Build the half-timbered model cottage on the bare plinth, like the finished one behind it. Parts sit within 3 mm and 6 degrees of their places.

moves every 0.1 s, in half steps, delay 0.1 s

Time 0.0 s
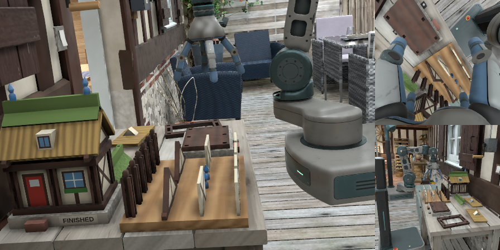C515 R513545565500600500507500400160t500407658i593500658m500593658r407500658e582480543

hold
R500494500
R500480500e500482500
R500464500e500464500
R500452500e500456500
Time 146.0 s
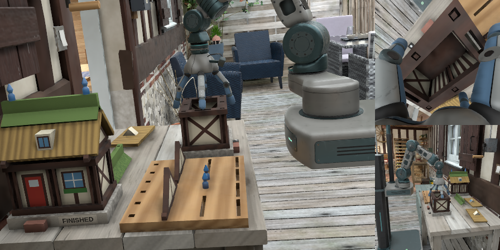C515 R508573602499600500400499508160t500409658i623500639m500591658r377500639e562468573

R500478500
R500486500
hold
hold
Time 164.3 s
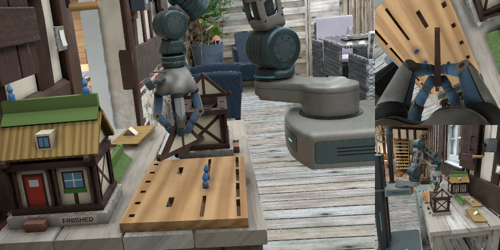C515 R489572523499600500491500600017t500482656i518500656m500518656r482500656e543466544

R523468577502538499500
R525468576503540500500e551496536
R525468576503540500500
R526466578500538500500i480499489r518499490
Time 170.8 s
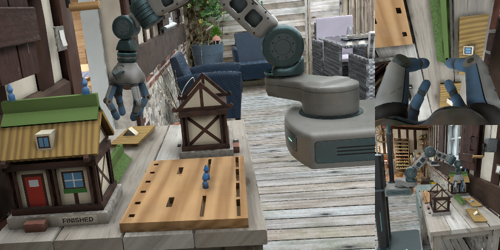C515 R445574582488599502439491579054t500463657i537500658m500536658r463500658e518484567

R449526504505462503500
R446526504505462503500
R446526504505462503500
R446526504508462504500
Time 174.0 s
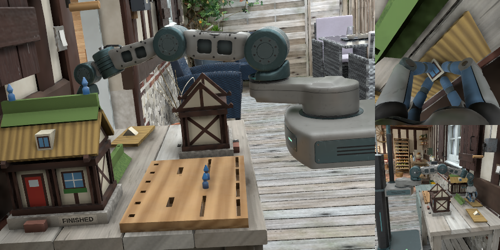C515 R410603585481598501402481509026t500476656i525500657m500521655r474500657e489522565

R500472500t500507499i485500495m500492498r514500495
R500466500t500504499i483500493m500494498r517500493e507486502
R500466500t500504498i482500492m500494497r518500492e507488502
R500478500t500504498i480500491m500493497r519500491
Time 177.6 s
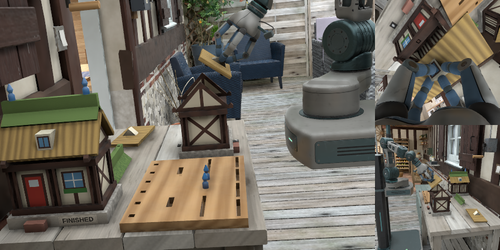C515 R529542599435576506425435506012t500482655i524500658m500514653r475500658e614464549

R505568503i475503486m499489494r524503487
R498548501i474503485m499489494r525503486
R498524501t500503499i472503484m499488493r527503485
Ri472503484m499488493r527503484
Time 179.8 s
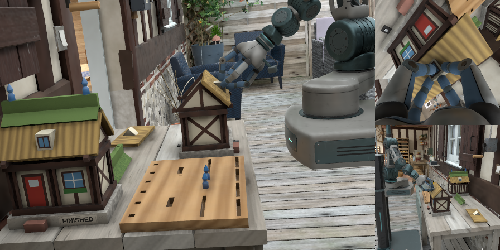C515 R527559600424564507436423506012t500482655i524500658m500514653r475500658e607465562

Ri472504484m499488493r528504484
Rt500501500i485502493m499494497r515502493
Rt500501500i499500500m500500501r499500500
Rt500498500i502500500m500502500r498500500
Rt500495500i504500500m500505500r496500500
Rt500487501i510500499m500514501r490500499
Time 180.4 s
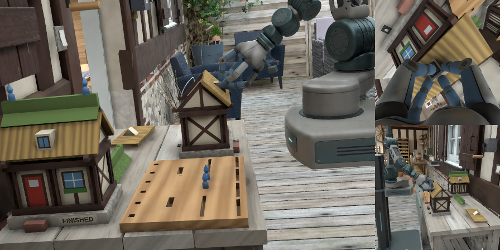C515 R527558600424564507436423506014t500482655i526500659m500514653r473500658e607465562

Rt500486502i510500499m500518503
Ri507500500r495500500
Ri502500500m500509503
Rt500498501
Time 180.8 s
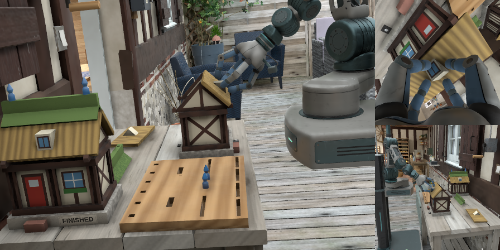C515 R527558600424564507436423506046t500467657i535500658m500532656r465500657e607465562

Rm500503501
R499496498499500493500
R502490499497500481500t500499500
R502482499497500471500e514496467
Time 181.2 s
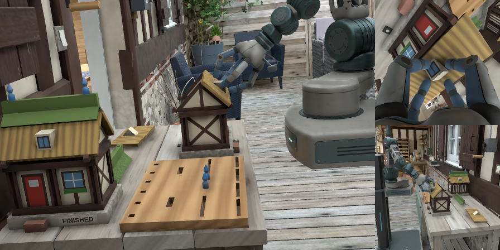C515 R527558600428569506432427506049t500466658i535500658m500534657r465500658e608464559

R503478500496500464500e514498473
R506470500497500466500
R504464502497500471500
R503458500498500473500
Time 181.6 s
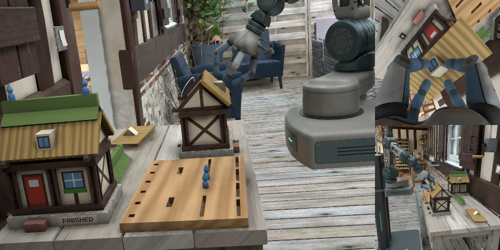C515 R529552600446584504416446508050t500465657i535500658m500535657r465500658e610464555

R502454499497500469500
R497458500496500464500
R494466502496500461500
R493470501496500461500
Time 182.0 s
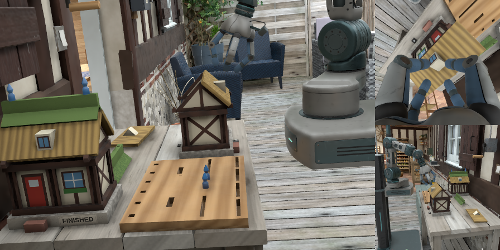C515 R529543600468595502406468509050t500465657i535500658m500535657r465500658e605464557

R493472501496500461500
R493476501498500463500
R493480501497498466500
R494486500498498476500
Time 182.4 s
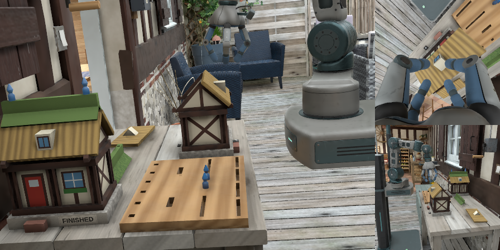C515 R529538600494600500401494509050t500465657i535500658m500535657r465500658e594464563

R497494500498500488500
hold
hold
hold
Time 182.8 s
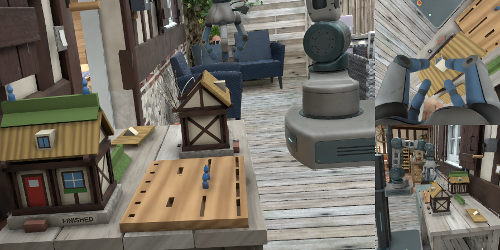C515 R529537600499600499400499510050t500465657i535500658m500535657r465500658e591464564

hold
R499500498 B500500499
B498500495
B495500488
B492500479
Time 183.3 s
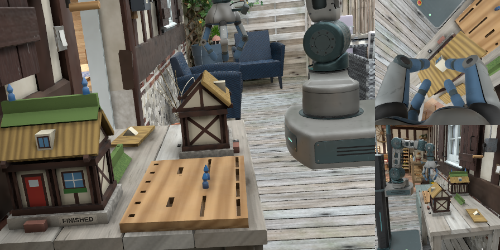C515 R530537601499600500401499510050t500465657i535500658m500535657r465500658e593464564

R503500500 B489500470
R501500502 B486501462
B483501455
B480501450
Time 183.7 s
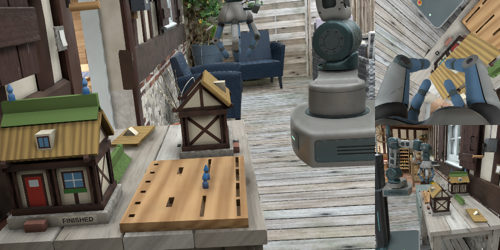C515 R541537606499600500402499519050t500465657i535500658m500535657r465500658e600464564

B477501444
R503500500 B475501438
B474502432
B472502428
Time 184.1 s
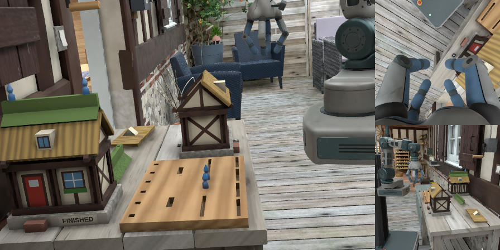C515 R572537614499600500407499538050t500465657i535500658m500535657r465500658e623464560

B470502426
B470502424
B469502421
B469503420
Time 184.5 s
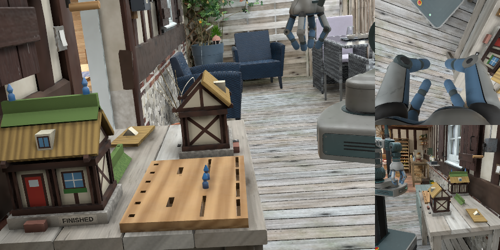C515 R608537615499600500419499559050t500465657i535500658m500535657r465500658e646464551

B469503420
B469503423
B470502427
B472502428
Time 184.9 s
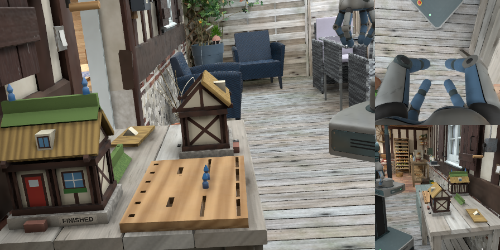C515 R645537607499600500436499577050t500465657i535500658m500535657r465500658e666464536

B473502430
B474502435
B477502442
B479502448
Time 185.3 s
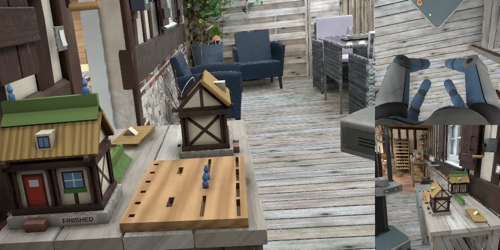C515 R675537593499600500454499589050t500465657i535500658m500535657r465500658e679464520

B482502454
B485501461
R498500501 B488501468
R497500503 B490501475
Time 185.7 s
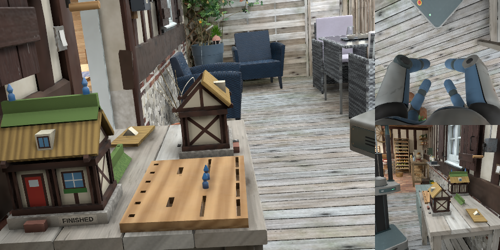C515 R692537581499600501466499594050t500465657i535500658m500535657r465500658e685464509

B494501483
B497501492
R497500503 B503501497
B510501499
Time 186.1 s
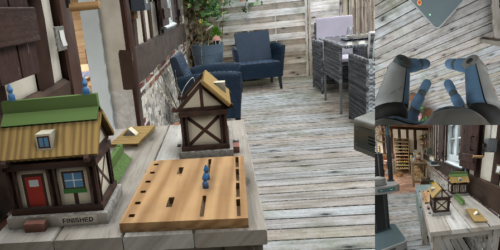C515 R696537577499600501470499595050t500465657i535500658m500535657r465500658e687464506

B519501497
B528501495
B536500493
B543500492
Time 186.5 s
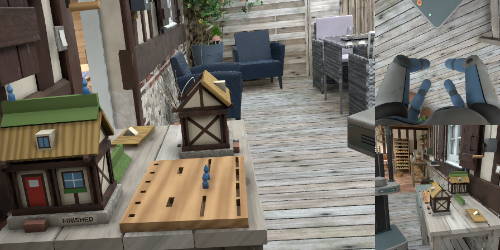C515 R692537587499600501469499595050t500465657i535500658m500535657r465500658e683464518

B550500493
B556500494
B560499494
B564499494
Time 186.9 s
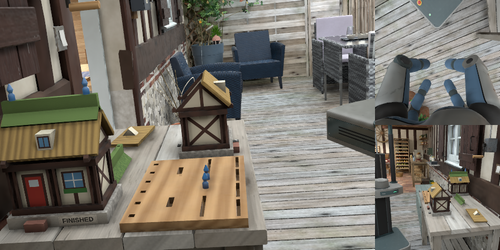C515 R685537609499600501469499595050t500465657i535500658m500535657r465500658e675464541

B566499496
B567499497
B568499497
B567499498
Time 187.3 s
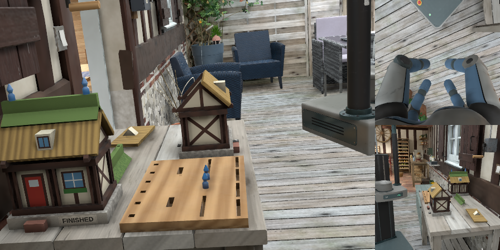C515 R678537634499600501470499595050t500465657i535500658m500535657r465500658e669464562

B564499499
B560499499
B556499500
B551499501
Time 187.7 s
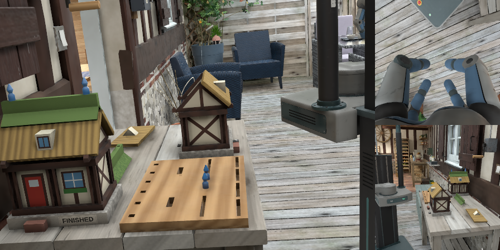C515 R669537664499600500471499596050t500465657i535500658m500535657r465500658e659464595

B544499501
B537499501
B529499502
B520499502
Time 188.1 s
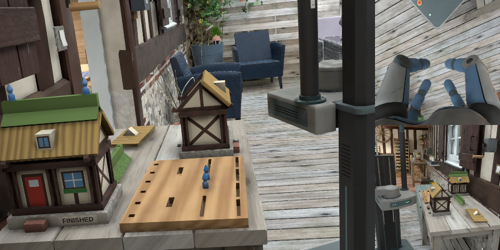C515 R664537682499600500471499596050t500465657i535500658m500535657r465500658e654464612

B511499503
B504499503
B500499507
B500499514
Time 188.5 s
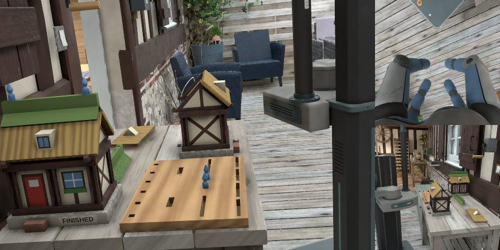C515 R662537686499600500470499596050t500465657i535500658m500535657r465500658e653464615

B502499523
B503499532
R498500501499498498500 B503499540
B503499546
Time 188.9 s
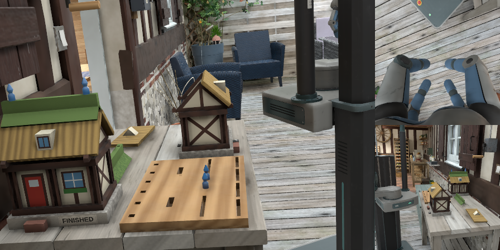C515 R654537690499600500463499593050t500465657i535500658m500535657r465500658e650464619

B504499552
R498500501 B505499559
B505499565
B505499570
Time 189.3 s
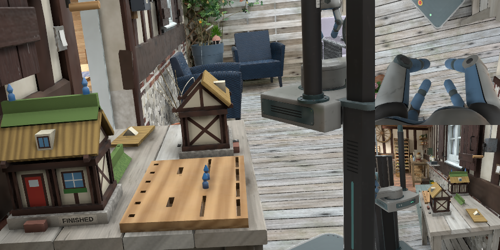C515 R636537697500600500447500585050t500465657i535500658m500535657r465500658e643464627

R499500498 B506499574
B507500578
B507500582
B506500583
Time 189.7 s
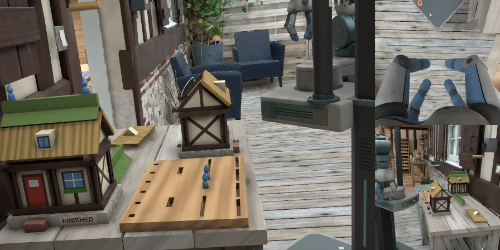C515 R613537701500600500432500573050t500465657i535500658m500535657r465500658e635464633

B506500583
B507500582
B507500582
B507499581
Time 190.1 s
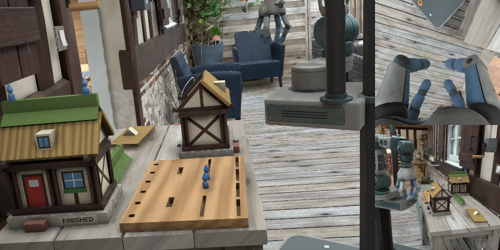C515 R581537699500600500414500551050t500465657i535500658m500535657r465500658e619464640

B507499577
B506499573
B506499569
B506499564
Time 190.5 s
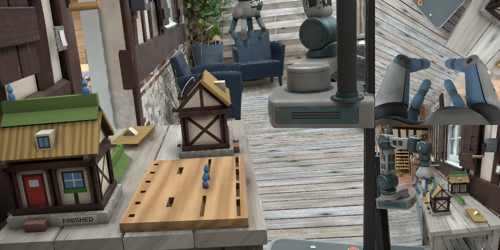C515 R555537690500600500405500530050t500465657i535500658m500535657r465500658e607464642

B505499558
B504499551
B504499543
R501500502 B504499535
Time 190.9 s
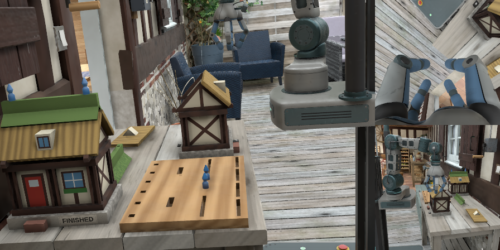C515 R539537681500600500401500514050t500465657i535500658m500535657r465500658e598464641

B503499527
B502499518
B501499509
R501500502
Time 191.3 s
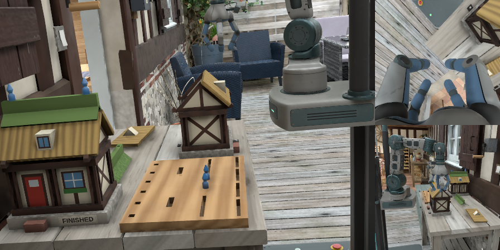C515 R532537675500600500400500506050t500465657i535500658m500535657r465500658e594464641

hold
hold
hold
hold
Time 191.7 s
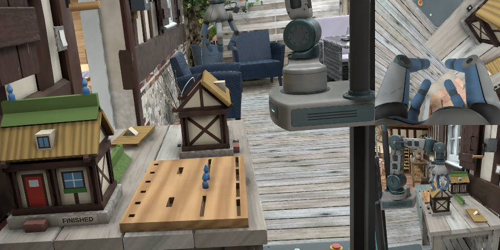C515 R532537676500600500400500506050t500465657i535500658m500535657r465500658e595464641

R486508496t500498500i502500500m500502501r498500500 B500500500
R467520491500502500500
R440534488m500502500
R421546483500504500500m500501500
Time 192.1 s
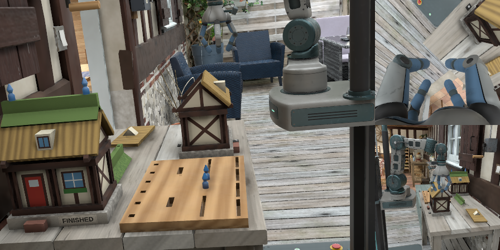C515 R529539675500600500400500507053t500464658i536500658m500536658r464500658e592464642

R410552479
R407552479501504502500
R408552478501504502500
R408554478501504502500
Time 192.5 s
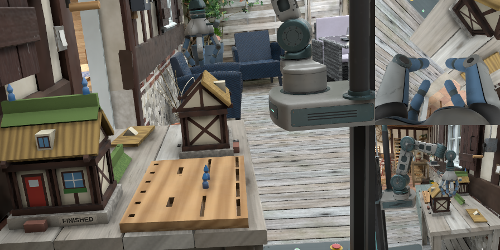C515 R508551670500600500400501510054t500463658i537500658m500536658r464500658e571468646

R407554479501504502500
R407552479501504502500
R408552478500504503500e414540507
R408552478500504503500
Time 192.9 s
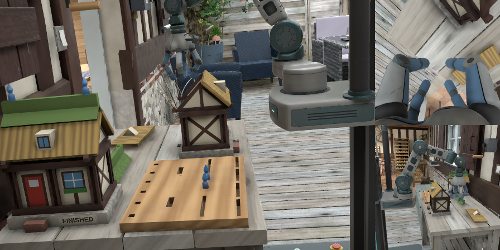C515 R488563665501600500401501513054t500463658i537500658m500536658r464500658e551474647

R410554479501504502500
R407554479501504502500
R407554479501504502500
R408552481500504503500
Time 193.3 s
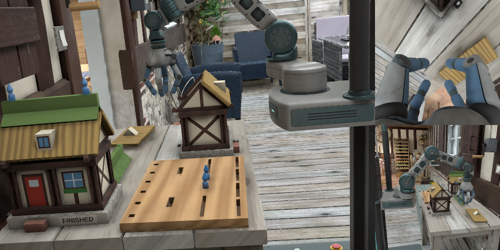C515 R471573661501600500401501516054t500463658i537500658m500536658r463500658e536482647

R407552479500504503500
R408554478501504502500
R412556480501504502500
R419558484
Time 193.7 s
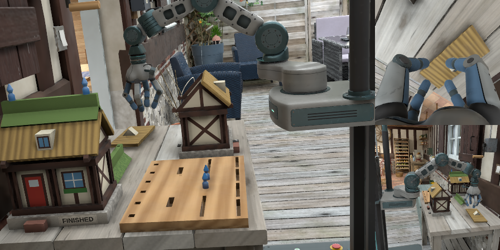C515 R451584656501600500402501519054t500463658i537500658m500536658r463500658e517494644

R441550492
R465536496501502502500
R486518499
Re501510502
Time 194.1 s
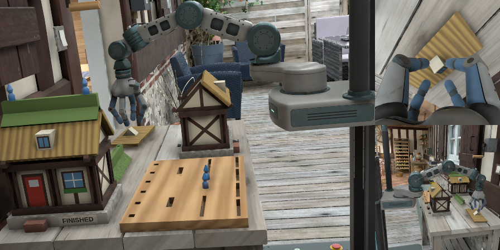C515 R439595653501600500402501520054t500463658i537500658m500536658r463500658e505505641

hold
hold
R498516501498498501500
R497532503
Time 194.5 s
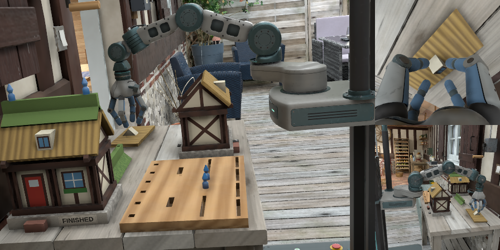C515 R438596653500600500402500520054t500463658i537500658m500536658r464500658e505507641

R498538504
R498534501
R500522500
hold
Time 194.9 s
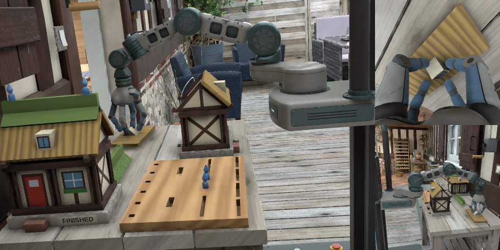C515 R438604654500600500402500520054t500463658i537500658m500536658r464500658e503511642

R502500499
Rt500506500i493500500m500494500r507500500
Rt500512500i487500500m500488500r513500500
Rt500512500i487500500m500488500
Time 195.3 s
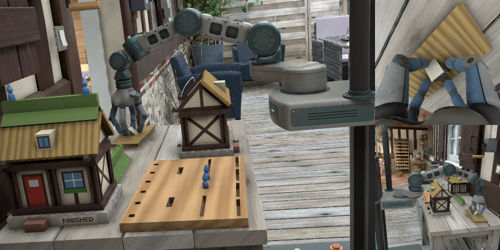C515 R438604654500600500402500520049t500466658i534500658m500534658r466500658e503511642

Rt500509500m500491500
Rt500504498i493500497m500494497r506500497
Rt500506496i486500493m500489494r513500493
Rt500510494i480500489m500484491r520500490
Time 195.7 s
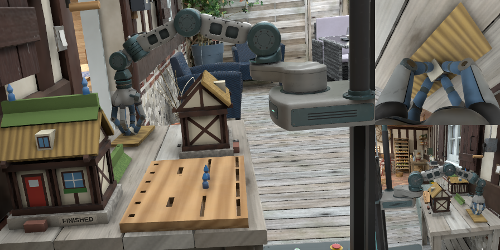C515 R438604654500600500402500520027t500477657i526500658m500523656r474500658e503511642

Rt500508496
R500498500i480500490m500490495r520500490
R500490500r521500490
R500482500i479500489r521500489
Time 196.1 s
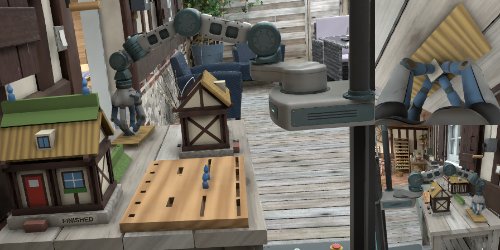C515 R438604654500600500402500520020t500480654i524500657m500518653r475500657e503510642

R500478500r522500489
R500478500m500490495
Rt500506497i478500488m500489495r523500488
hold
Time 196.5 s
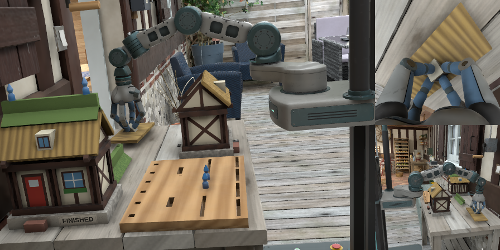C515 R438600654500600500402500520020t500480654i524500657m500518653r475500657e504509642

hold
Rt500506498
R502494499
R509480498i477500488
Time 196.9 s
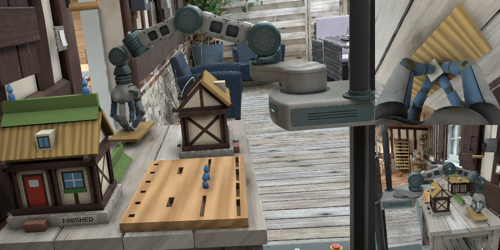C515 R438600654500600500402500520019t500480654i524500657m500518653r475500657e504508642

R518462493
R530436480
R541416465500498500500
R546406456500496500500e560432484
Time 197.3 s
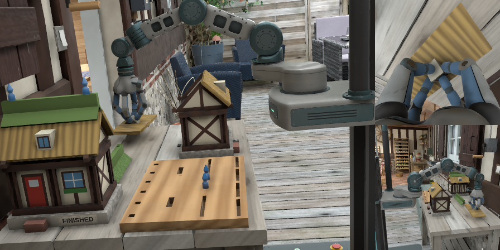C515 R444587650499600500402499519019t500480654i524500657m500518654r475500657e511497640

R548406452e558438482
R550410448499496496500e556442479
R553414445499496493500e552446478
R555418441499496490500e549456477
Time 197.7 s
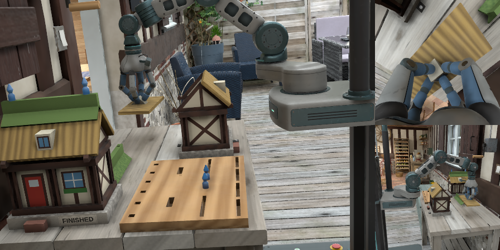C515 R453570640500600500401500517019t500480654i524500657m500518654r475500657e521487637

R558422438498496488500
R561430433498496486500t500505498i477500487m499489495r524500487
R563440429497496481500
R566452423496494477500
